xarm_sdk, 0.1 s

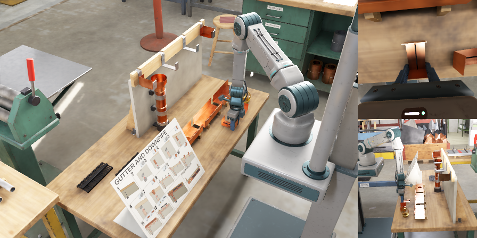R 387 -234 15, 0 -1 -100, 1 -100 1, 44. Base. Camera -133 1072 1211, 43 -64 -64, -85 -53 -4
arm.set_servo_cartesian([386.6, -234.0, 14.7, 179.7, -0.1, 0.4])
arm.set_gripper_position(337)
base.move(0.0, 0.0, 0.0)

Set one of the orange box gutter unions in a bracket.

arm.set_servo_cartesian([386.5, -234.0, 15.1, 179.7, -0.1, 0.4])
arm.set_gripper_position(258)
base.move(0.1, 0.0, 0.0)
